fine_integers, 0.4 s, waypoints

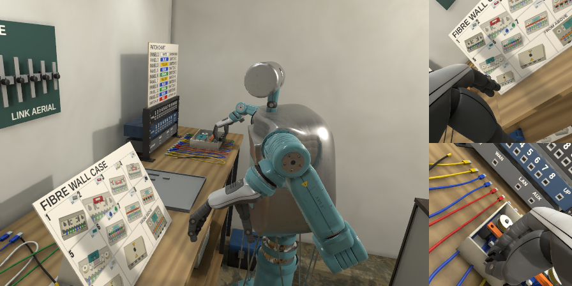R 277 -626 57, 7 3 -100, 100 -3 6, 9, tips 15 33 124, 21 56 125, 4 58 125. L 272 541 199, 0 0 -100, -100 0 0, 96, tips 15 12 123, 21 -106 124, 4 -106 125. Base. Camera 305 1091 574, 0 -95 -30, -100 -3 8
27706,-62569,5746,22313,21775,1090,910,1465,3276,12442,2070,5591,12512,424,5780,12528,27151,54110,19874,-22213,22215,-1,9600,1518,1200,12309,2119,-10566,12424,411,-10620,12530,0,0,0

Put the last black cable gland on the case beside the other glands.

27729,-62560,4472,22362,21774,1094,0,1667,4920,11938,1969,4367,12081,396,5373,12331,27101,54095,19946,-22207,22222,2,9600,1518,1200,12309,2119,-10566,12424,411,-10620,12530,-3,-24,-3
